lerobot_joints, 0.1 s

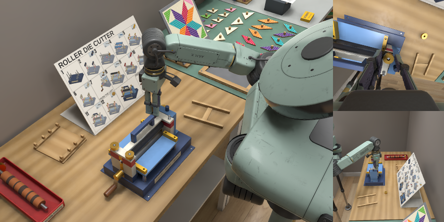R joints 76 104 -67 112 -68 105 -152, 621 -122 181, 0 0 -100, 25 -97 0, 32. Torso joints 603. Base. Camera 58 607 1022, 42 -60 -68, -81 -58 1
{"j1.pos": 75.8, "j2.pos": 104.1, "j3.pos": -67.4, "j4.pos": 112.0, "j5.pos": -67.9, "j6.pos": 104.8, "j7.pos": -152.5, "grip.pos": 27, "t1.pos": 603.1, "forward.pos": 0.0, "left.pos": 0.0, "turn_left.pos": 0.0}

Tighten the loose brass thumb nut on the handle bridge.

{"j1.pos": 75.7, "j2.pos": 104.1, "j3.pos": -67.4, "j4.pos": 112.0, "j5.pos": -68.0, "j6.pos": 104.8, "j7.pos": -152.4, "grip.pos": 18, "t1.pos": 603.1, "forward.pos": -0.1, "left.pos": -0.1, "turn_left.pos": 0.0}
